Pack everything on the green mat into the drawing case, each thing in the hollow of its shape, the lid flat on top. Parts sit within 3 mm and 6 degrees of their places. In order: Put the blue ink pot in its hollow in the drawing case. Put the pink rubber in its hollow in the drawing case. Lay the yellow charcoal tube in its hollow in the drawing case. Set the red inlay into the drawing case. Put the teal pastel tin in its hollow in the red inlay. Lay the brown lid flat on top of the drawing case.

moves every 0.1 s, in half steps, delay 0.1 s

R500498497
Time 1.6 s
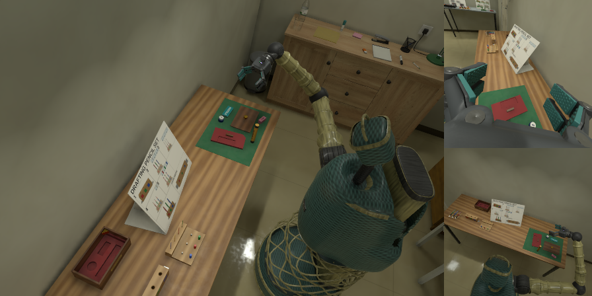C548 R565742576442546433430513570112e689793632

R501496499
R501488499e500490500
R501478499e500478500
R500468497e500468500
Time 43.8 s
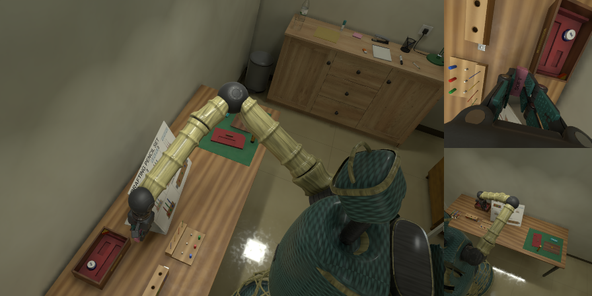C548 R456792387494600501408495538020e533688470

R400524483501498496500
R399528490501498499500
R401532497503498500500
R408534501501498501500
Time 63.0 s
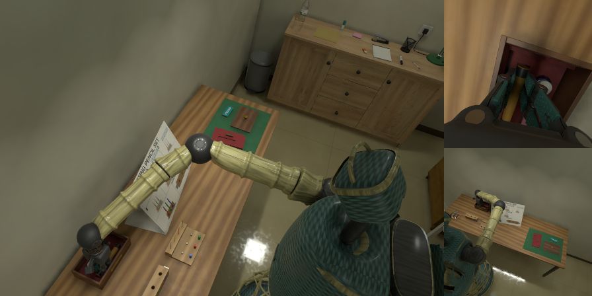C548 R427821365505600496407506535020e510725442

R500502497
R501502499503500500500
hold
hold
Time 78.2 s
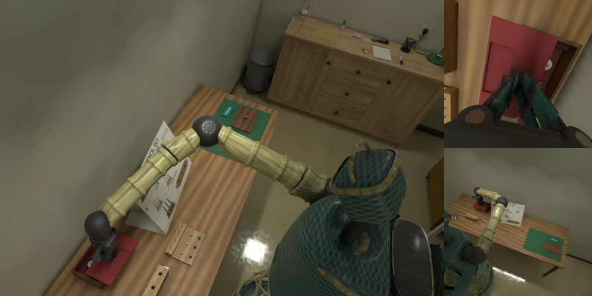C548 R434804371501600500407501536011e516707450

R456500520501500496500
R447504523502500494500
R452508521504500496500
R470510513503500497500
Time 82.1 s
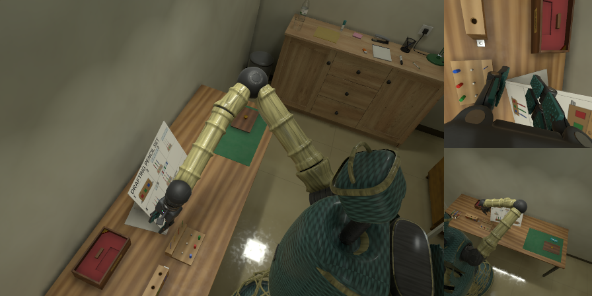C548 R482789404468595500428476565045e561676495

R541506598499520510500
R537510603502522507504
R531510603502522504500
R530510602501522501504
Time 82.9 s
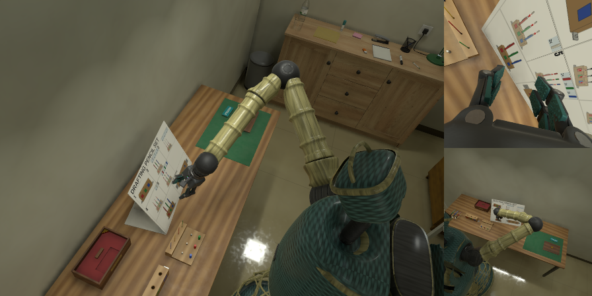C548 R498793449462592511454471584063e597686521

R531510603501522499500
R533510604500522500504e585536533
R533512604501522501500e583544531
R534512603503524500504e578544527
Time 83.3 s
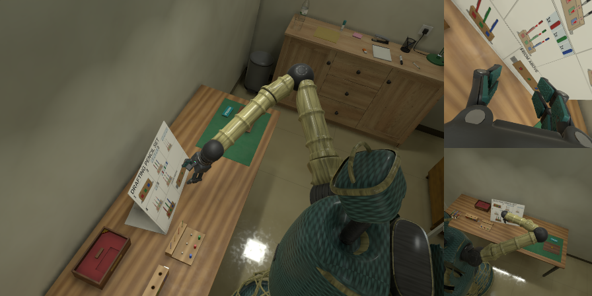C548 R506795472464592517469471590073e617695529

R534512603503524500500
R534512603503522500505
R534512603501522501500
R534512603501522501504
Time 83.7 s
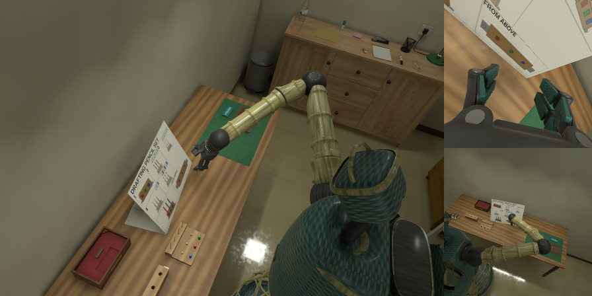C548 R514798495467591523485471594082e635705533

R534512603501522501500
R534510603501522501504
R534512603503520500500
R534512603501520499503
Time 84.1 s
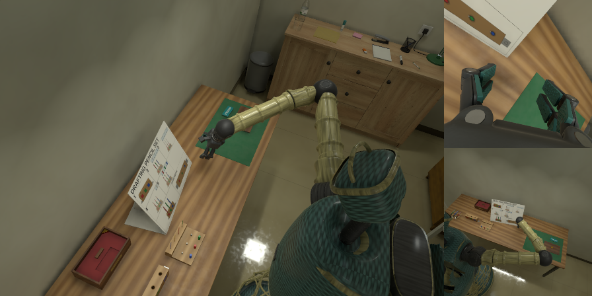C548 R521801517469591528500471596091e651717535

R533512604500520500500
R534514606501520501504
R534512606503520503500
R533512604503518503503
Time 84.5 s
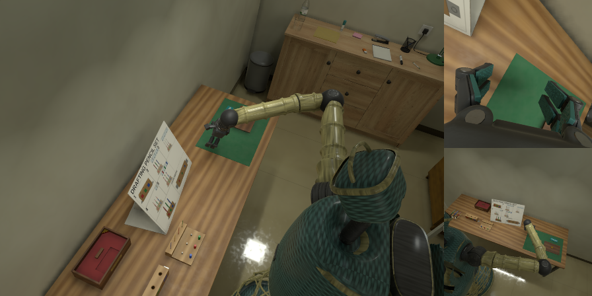C548 R529805540473591532515471595098e663729534

R533512604504518501500
R533512604504518501503
R533512604504518501500
R533510604504516501503
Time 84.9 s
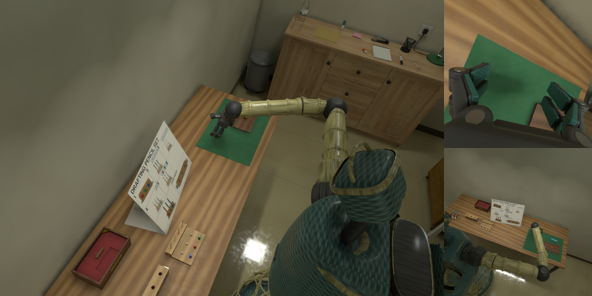C548 R536808563476590536528471592105e669737533

R533508604506514502500
R533506604507514501500
R534504603507514501503
R533502602504514501504
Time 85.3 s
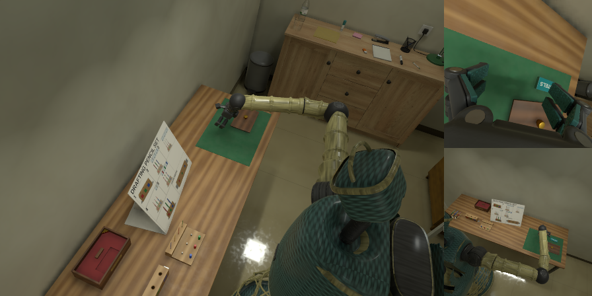C548 R544811586479589541538469587110e671740532

R533502599504510501500
R529502590506508500500
R522506565
R511504539
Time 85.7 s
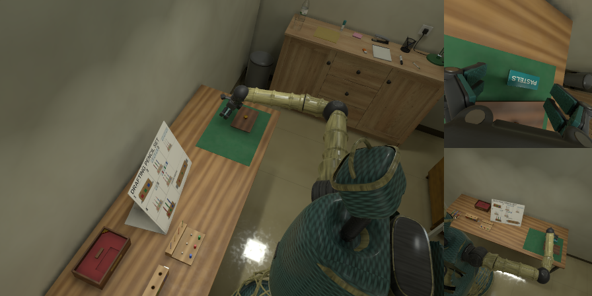C548 R551813608482588544544468584112e669738533

R504498514
R500492497
hold
R497492489
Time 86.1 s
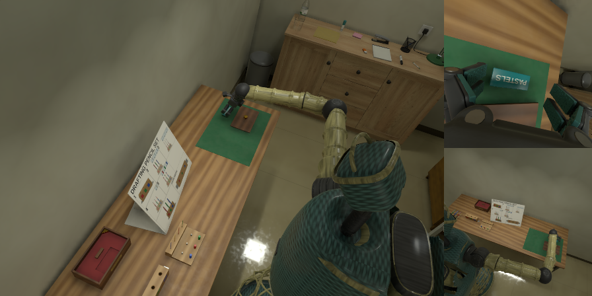C548 R553815613482588545545467583112e669738533

hold
hold
hold
hold
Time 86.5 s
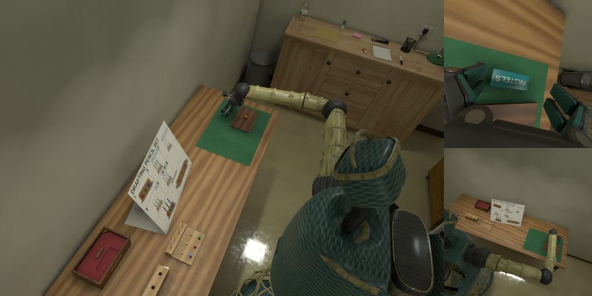C548 R552814612482587545545466583112e670738533

hold
hold
hold
hold
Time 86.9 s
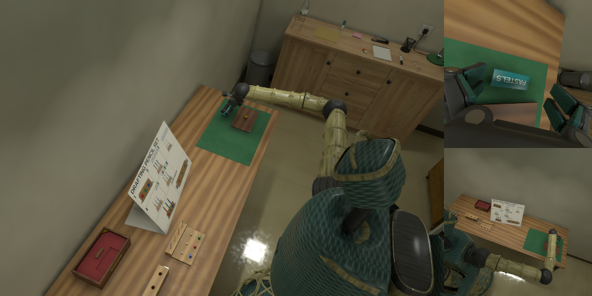C548 R552813612482587545545466583112e669738533

R501504493
R502508491
R502508491
hold
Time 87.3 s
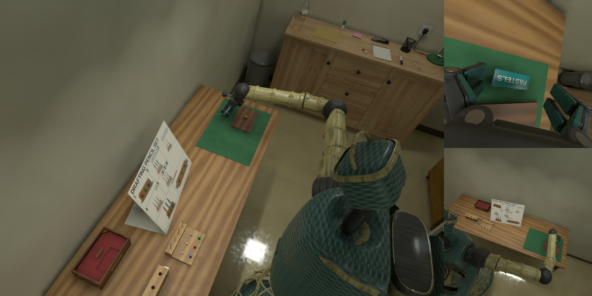C548 R552814611482587545545466583112e670738532

hold
R500510497490500496500
R500516500480500493500
R499518504474500490500
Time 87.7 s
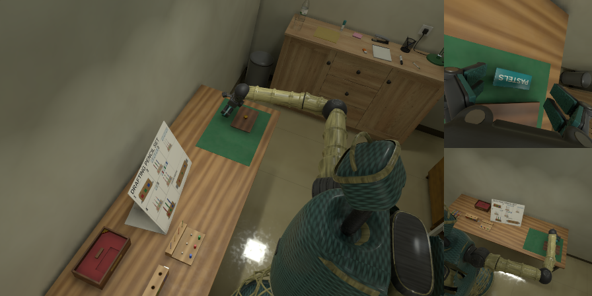C548 R552815612484590541544470584112e665733534

R500522503469500486500
R497520503468498485500
R497522503468498485500
R499524501468500488500
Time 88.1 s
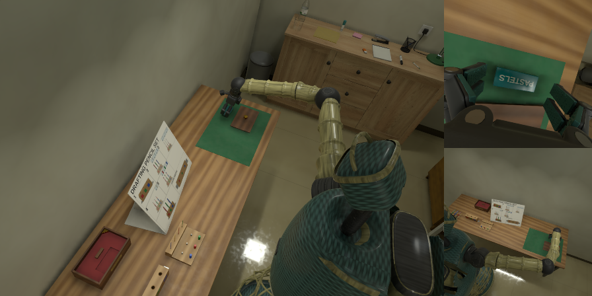C548 R552820614493598520542485590112e647720535

R499526499470500489500
R500530497478500491500
R500530497488500495500
R504518496
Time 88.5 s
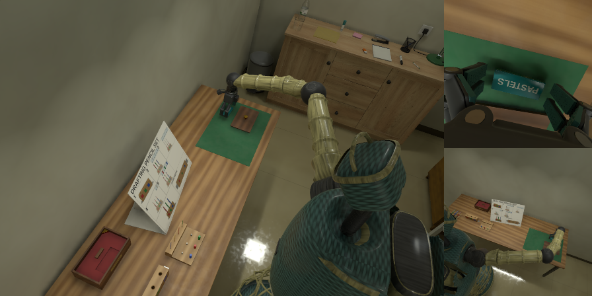C548 R551826615500600501541499591112e633720536

hold
hold
R501498493500500500474
R501498493
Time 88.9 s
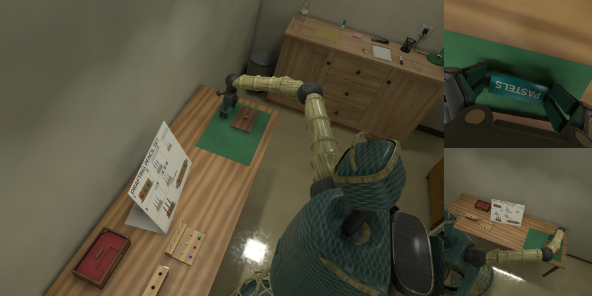C548 R551828615500600500541500591112e633720536

hold
R502498494
hold
hold
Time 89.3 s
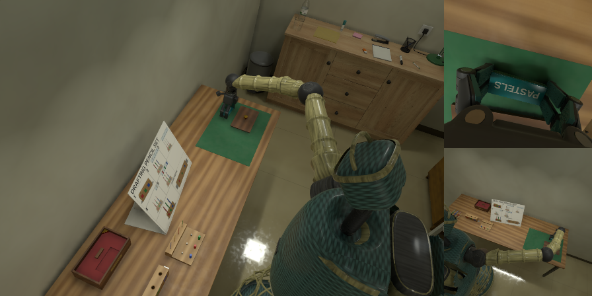C548 R551828615500600500541500591095e633720536

R498478482
R492460464
R482458433
R473470407501500499500
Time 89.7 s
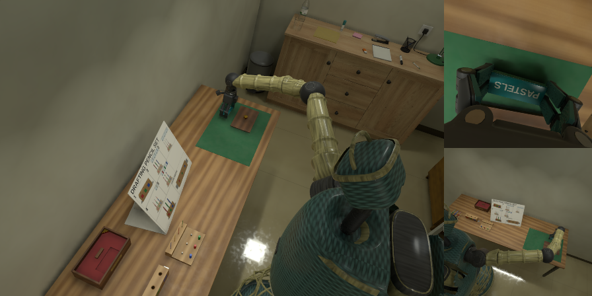C548 R550823610499600500541500591095e639717536

R467478396503500500500
R467484393504500501500
R468488391507500504500
R467488393509498508500
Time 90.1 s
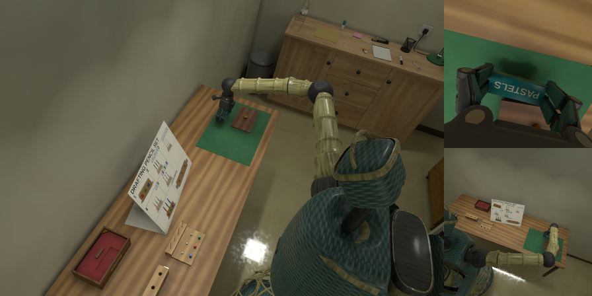C548 R542818589498600505541496591095e646716535

R468490394510498509500
R468490394510498509500
R469490397511498512500e527524500
R469490400514500515500e526530501
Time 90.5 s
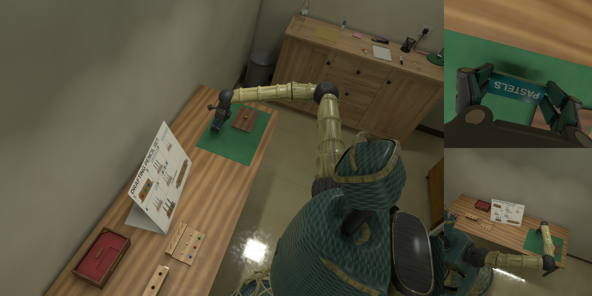C548 R535815566491599515540490591095e652717535

R469488400514500515500
R467486401512498516500
R468490404509498516500
R469488405507498517500
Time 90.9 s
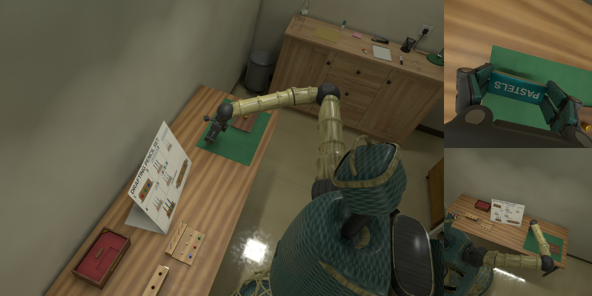C548 R528812542480595526542485590095e651717535

R471488407504496514500
R471490407499496513500
R469490408496498510500
R469488405493498507500
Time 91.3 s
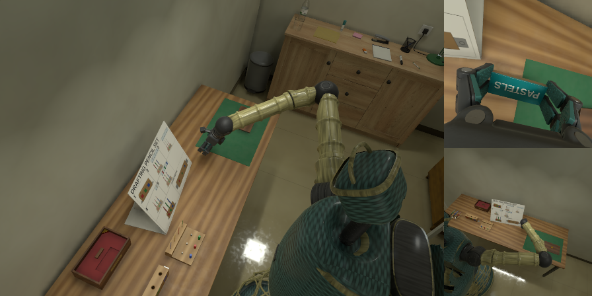C548 R520808520470591528542486590095e644711534

R466482397493496505500
R464480393493496505500
R464482393492498503500
R464484396492498503500e430468486
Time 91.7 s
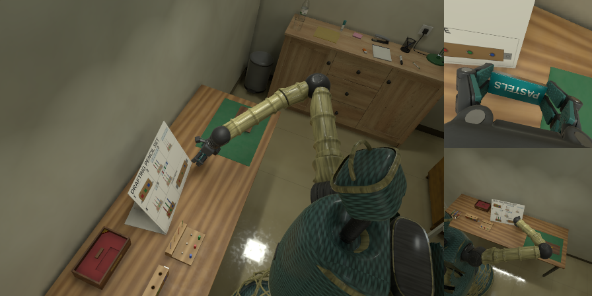C548 R513805499466591523541492591095e628701532

R464486399492496503500e427472483
R465488401492496503500e424472480
R463486400492496503500
R463484397492496503500
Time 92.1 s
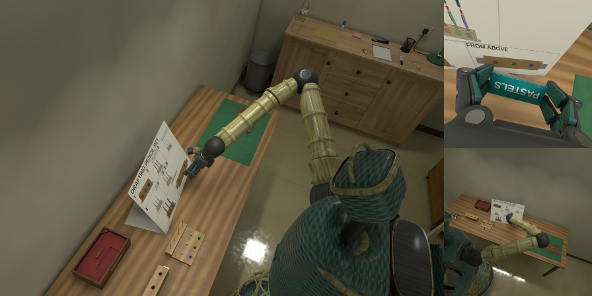C548 R505803476464592518539498592095e611695527

R464484396492496503500
R463486397492498503500
R463488397490498502500
R463486397490496502500
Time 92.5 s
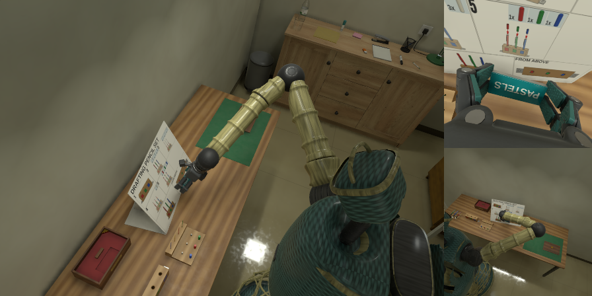C548 R497800453462592512537504593095e592689520

R466486397492496500500
R467486398491498498500e421488456
R467486398490498494500
R469486397491496489500
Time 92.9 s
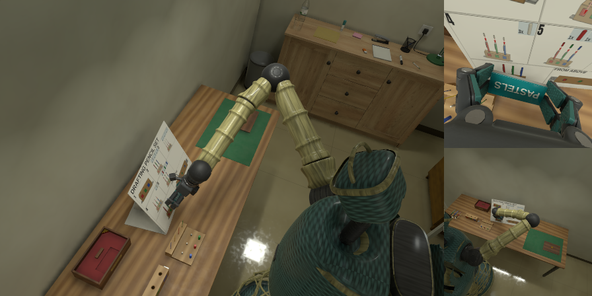C548 R489797431463593505536509593095e573685509

R470486395492498485500
R471486397492498482500
R471486397493498481500e422496431
R470486398496498480500e422504428
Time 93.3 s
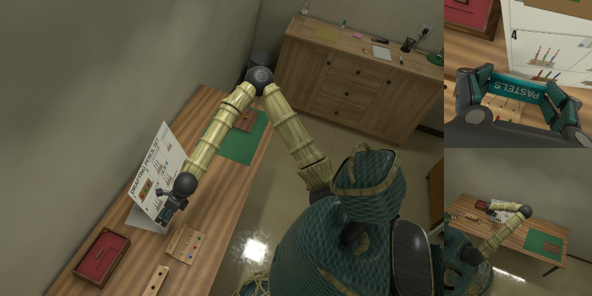C548 R482794408474597499536510593095e555682494

R463490400499498480500
R455496403499498480500
R441504416499500483500
R428512428501500487500
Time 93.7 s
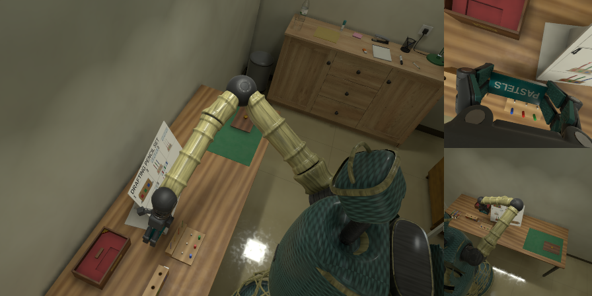C548 R473793386490599498536505593095e538685476

R417518442501500490500
R408526456502500491500
R403530467501500493500
R404534476501498496500
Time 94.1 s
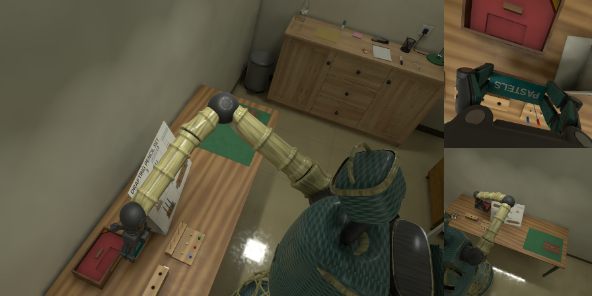C548 R454798374500600499536501593095e523696459

R404538484
R409540488
R433536494
R457528500
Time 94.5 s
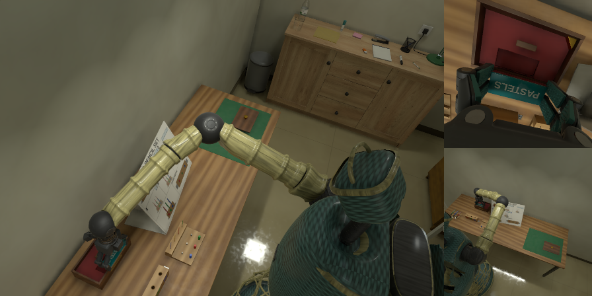C548 R434806370502600499535500594095e515708447

R479518503
R495512503
hold
R500500503
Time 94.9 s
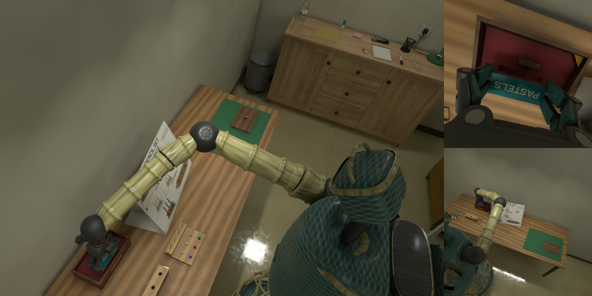C548 R430810370500600500535500594095e514710446

hold
R500500500
hold
hold
hold
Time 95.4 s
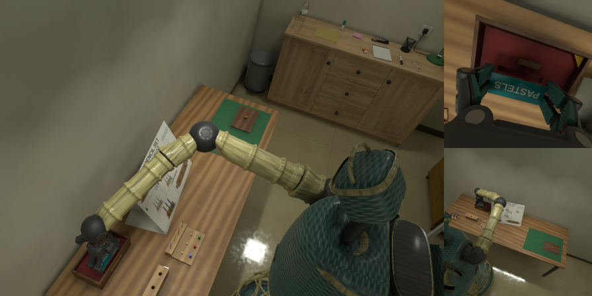C548 R430810370500600500535500594095e514710446

hold
hold
R500496503
R499494504
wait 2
R501520501
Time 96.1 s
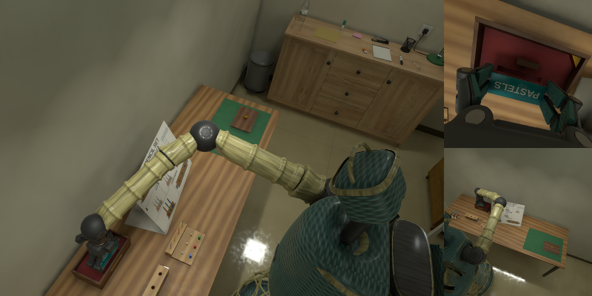C548 R430809371500600500535500594095e514710446

R503538503503500500500
R501538501
R499524499
R500512500
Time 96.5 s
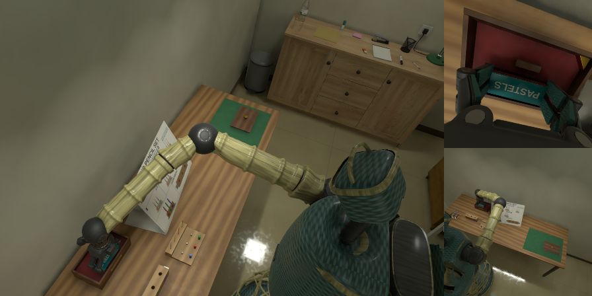C548 R430816371501600501535499594095e513714445

hold
hold
hold
R501498499500500500510
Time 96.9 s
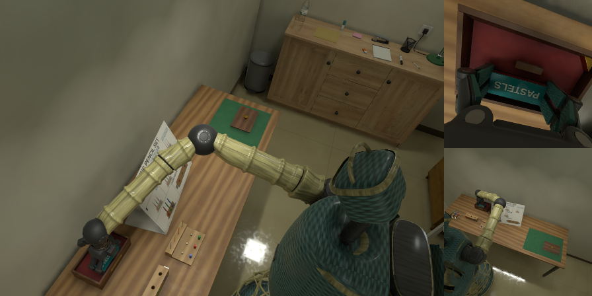C548 R430817371500600501535499594095e513714445

R501498499500500500508
hold
R500500500
hold
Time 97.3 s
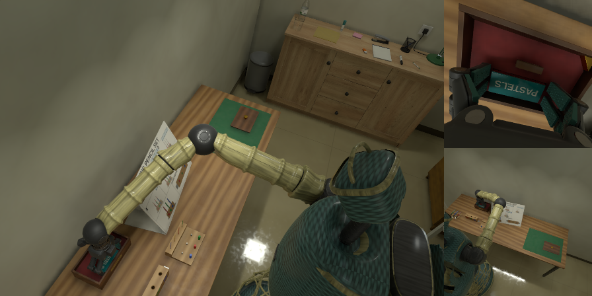C548 R430817371500600501535499594103e513714445

hold
R500472500
R503444500
R517422502
R539418505500500503497
